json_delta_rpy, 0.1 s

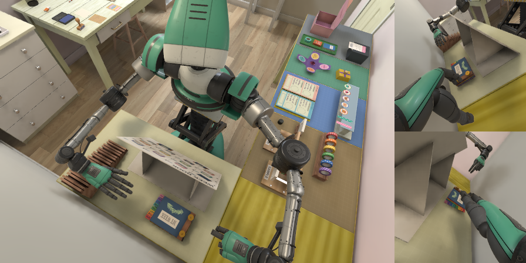R 588 -63 895, -8 30 -95, -7 95 31, 29, tips 55 104 74, 27 143 97, 4 153 102, -18 145 97, -39 123 85. L 528 430 969, -4 -5 -100, -9 99 -4, 80, tips 15 1 125, 24 -94 126, 6 -95 125, -10 -41 66, -21 -39 60. Base. Camera 620 309 1739, -44 -23 -87, -54 84 5

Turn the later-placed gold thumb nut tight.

{"left": {"position": {"x": -0.9, "y": -0.4, "z": 0.0}}}
